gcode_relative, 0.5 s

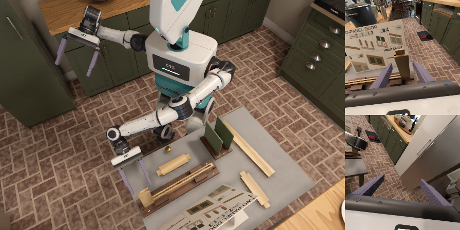R 411 -356 465, 85 7 -53, 30 -88 37, 128. L 663 138 205, 44 71 -54, 85 -53 -1, 73. Base. Camera 829 408 1171, -48 -28 -83, -49 87 -2

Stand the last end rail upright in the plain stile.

T2 G91 G1 X-51.9 Y20.3 Z71.3 A-6.7 B4.1 C-10.0 S73.5
